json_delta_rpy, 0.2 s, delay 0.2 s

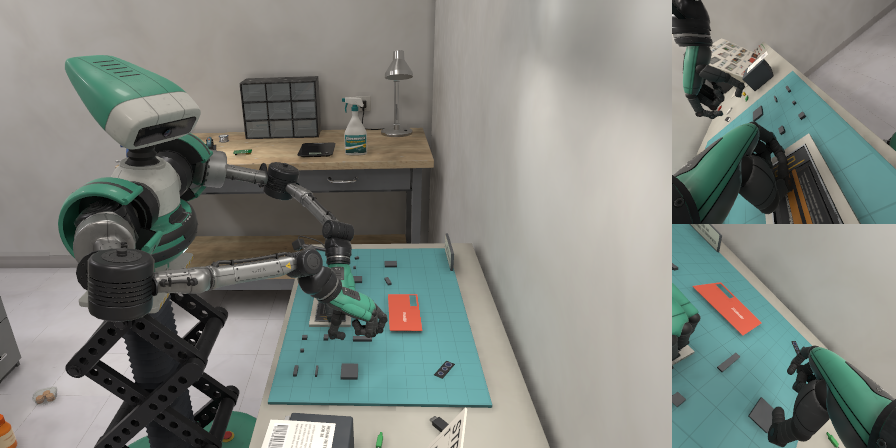R 541 -242 83, 0 0 -100, 98 18 0, 33, tips 15 14 109, 15 80 110, 6 44 74, -10 40 66, -22 39 59. L 475 -70 11, 0 -9 -100, -2 100 -9, 0, tips 17 -40 105, 20 -50 106, 6 -45 63, -10 -43 56, -22 -42 51. Base. Camera 583 -1165 752, -8 91 -40, 100 6 -4

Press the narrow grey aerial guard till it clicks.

{"right": {"grip": 0.35}, "left": {"position": {"x": -1.3, "y": 0.7, "z": 12.2}, "rotation": {"roll": 0.4, "pitch": -0.2, "yaw": -0.4}, "grip": 0.01}}
